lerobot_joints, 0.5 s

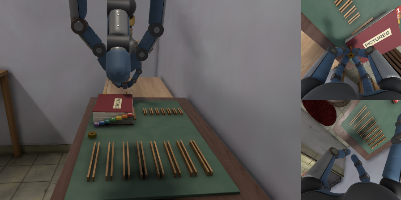R joints 59 106 -100 116 100 -75 54, 610 -289 1159, 0 0 -100, 100 0 0, 9, tips 0 -14 179, 146 0 157, 0 14 179, -146 0 158. L joints 38 105 -126 110 93 -51 164, 624 202 985, 1 0 -100, 14 -99 1, 17, tips 0 18 178, 18 0 178, 0 -19 178, -19 -1 178. Torso joints 455. Base. Camera 613 -626 1217, 13 93 -34, 99 -12 5
{"right_j1.pos": 59.1, "right_j2.pos": 105.6, "right_j3.pos": -99.7, "right_j4.pos": 116.1, "right_j5.pos": 99.9, "right_j6.pos": -74.6, "right_j7.pos": 54.2, "right_grip.pos": 5, "right_thumb_x.pos": 0.0, "right_thumb_y.pos": -14.4, "right_thumb_z.pos": 179.0, "right_index_x.pos": 146.4, "right_index_y.pos": 0.0, "right_index_z.pos": 157.1, "right_middle_x.pos": -0.4, "right_middle_y.pos": 14.2, "right_middle_z.pos": 178.7, "right_ring_x.pos": -145.6, "right_ring_y.pos": 0.1, "right_ring_z.pos": 157.6, "left_j1.pos": 37.9, "left_j2.pos": 104.8, "left_j3.pos": -125.7, "left_j4.pos": 109.9, "left_j5.pos": 93.0, "left_j6.pos": -51.4, "left_j7.pos": 164.2, "left_grip.pos": 9, "left_thumb_x.pos": 0.0, "left_thumb_y.pos": 18.1, "left_thumb_z.pos": 178.3, "left_index_x.pos": 17.8, "left_index_y.pos": -0.2, "left_index_z.pos": 178.3, "left_middle_x.pos": 0.5, "left_middle_y.pos": -19.0, "left_middle_z.pos": 178.2, "left_ring_x.pos": -19.2, "left_ring_y.pos": -0.7, "left_ring_z.pos": 178.4, "t1.pos": 454.6, "forward.pos": 0.0, "left.pos": 0.0, "turn_left.pos": 0.0}

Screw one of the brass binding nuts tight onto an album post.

{"right_j1.pos": 59.1, "right_j2.pos": 105.6, "right_j3.pos": -99.7, "right_j4.pos": 116.2, "right_j5.pos": 99.9, "right_j6.pos": -74.6, "right_j7.pos": 54.2, "right_grip.pos": 5, "right_thumb_x.pos": 0.0, "right_thumb_y.pos": -14.0, "right_thumb_z.pos": 178.9, "right_index_x.pos": 146.4, "right_index_y.pos": 0.0, "right_index_z.pos": 157.0, "right_middle_x.pos": -0.4, "right_middle_y.pos": 14.3, "right_middle_z.pos": 178.7, "right_ring_x.pos": -145.7, "right_ring_y.pos": 0.1, "right_ring_z.pos": 157.5, "left_j1.pos": 37.7, "left_j2.pos": 104.7, "left_j3.pos": -126.2, "left_j4.pos": 109.9, "left_j5.pos": 92.5, "left_j6.pos": -51.6, "left_j7.pos": 165.4, "left_grip.pos": 1, "left_thumb_x.pos": 0.0, "left_thumb_y.pos": 6.5, "left_thumb_z.pos": 171.9, "left_index_x.pos": 1.7, "left_index_y.pos": -1.0, "left_index_z.pos": 169.3, "left_middle_x.pos": 1.1, "left_middle_y.pos": -2.9, "left_middle_z.pos": 169.1, "left_ring_x.pos": -2.3, "left_ring_y.pos": -0.2, "left_ring_z.pos": 168.9, "t1.pos": 454.6, "forward.pos": 0.0, "left.pos": 0.0, "turn_left.pos": 0.0}
